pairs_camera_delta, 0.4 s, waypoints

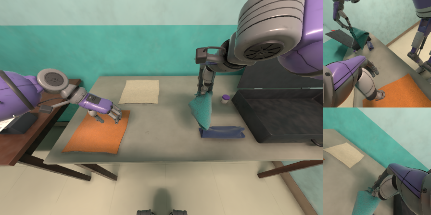R 139 -64 368, 5 65 75, 0 -76 66, 0, tips 15 36 125, 22 51 126, 2 48 126, -12 47 122. L -230 59 473, 2 66 76, -100 1 1, 50, tips 15 -15 124, 21 -79 125, 4 -79 125, -13 -80 122. Base. Head 0 49. Camera 518, 0 -66 -75

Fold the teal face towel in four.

R: position x=-69 y=-7 z=+24 rotation rx=+0.2 ry=-1.1 rz=+1.0 thumb thumb_x=+3 thumb_y=+31 thumb_z=-14 index index_x=-3 index_y=-18 index_z=-9 middle middle_x=+3 middle_y=-9 middle_z=-5 ring ring_x=+0 ring_y=+0 ring_z=-1 | L: position x=+0 y=+0 z=+0 grip=+1 thumb thumb_x=+0 thumb_y=+0 thumb_z=+0 index index_x=+0 index_y=+0 index_z=+0 middle middle_x=+0 middle_y=+0 middle_z=+0 ring ring_x=+0 ring_y=+0 ring_z=+0 | base forward=+0 left=+0 turn_left=+0.0
